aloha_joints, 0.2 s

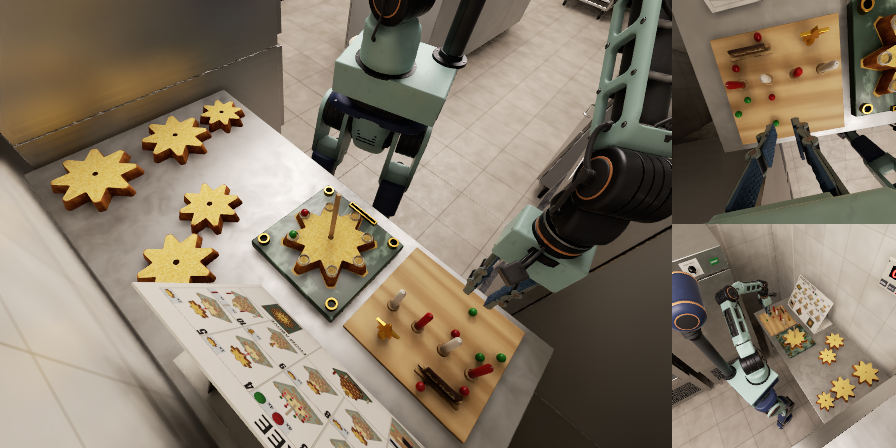R joints -67 51 -43 87 39 58 28, 464 354 121, 0 -1 -100, -26 -97 1, 28. Torso joints 432. Base. Camera 781 153 608, -55 -14 -82, -40 91 11
[-1.172, 0.889, -0.757, 1.518, 0.673, 1.011, 0.496, 0.21, 0.432, 0.000, 0.000, 0.000]

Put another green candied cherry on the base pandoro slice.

[-1.177, 0.950, -0.723, 1.487, 0.706, 0.973, 0.520, 0.21, 0.433, 0.000, 0.000, 0.000]
